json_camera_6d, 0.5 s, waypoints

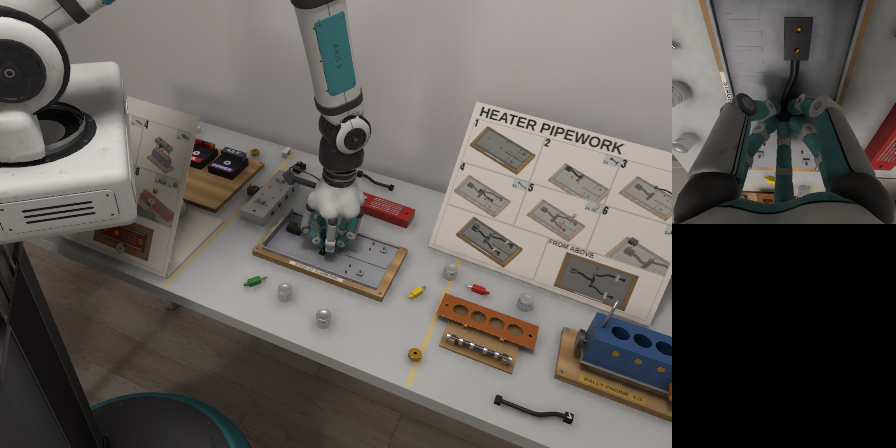R -9 35 1058, -9 77 63, 97 -6 22, 10, tips 0 -20 146, 19 -6 147, 7 10 147, -4 5 146, -11 -4 147. Base. Camera 733, 6 -77 -64
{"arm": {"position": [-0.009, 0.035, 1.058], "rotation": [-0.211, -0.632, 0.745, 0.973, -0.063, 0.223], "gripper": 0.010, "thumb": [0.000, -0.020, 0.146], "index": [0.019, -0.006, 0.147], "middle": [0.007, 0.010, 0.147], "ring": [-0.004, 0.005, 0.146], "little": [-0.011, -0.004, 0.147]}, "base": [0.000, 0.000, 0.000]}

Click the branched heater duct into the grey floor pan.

{"arm": {"position": [-0.010, 0.042, 1.064], "rotation": [-0.204, -0.632, 0.747, 0.974, -0.057, 0.217], "gripper": 0.029, "thumb": [0.000, 0.008, 0.126], "index": [-0.019, 0.005, 0.115], "middle": [-0.017, -0.024, 0.109], "ring": [0.018, -0.025, 0.110], "little": [0.028, 0.009, 0.110]}, "base": [0.000, 0.000, 0.000]}
